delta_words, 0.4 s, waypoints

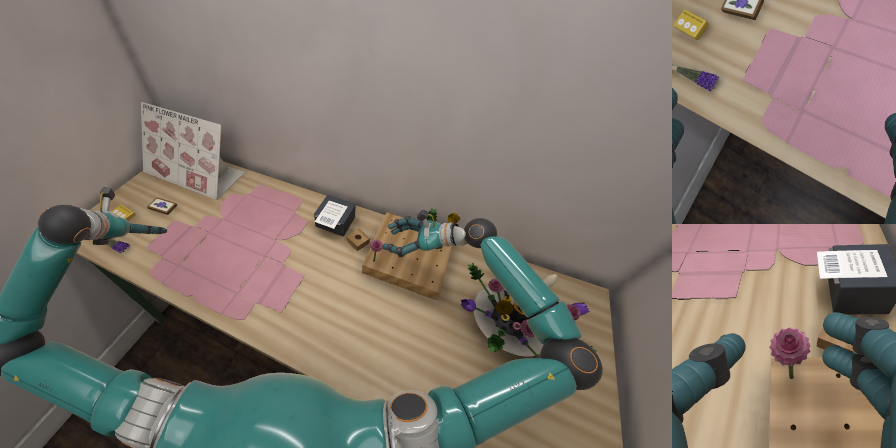R 145 694 532, -79 50 34, 39 0 92, 50, tips 0 -34 146, 12 33 147, -12 33 146. L -538 596 502, -18 77 62, 97 23 -1, 126, tips 0 75 145, 12 -74 147, -12 -74 147. Base. Camera 898, -1 76 64, 100 2 0

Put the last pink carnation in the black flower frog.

R left 1 down 5 away 1 tipaway 0 close 4t500503500i500497500m500497500 L right 0 B500500500
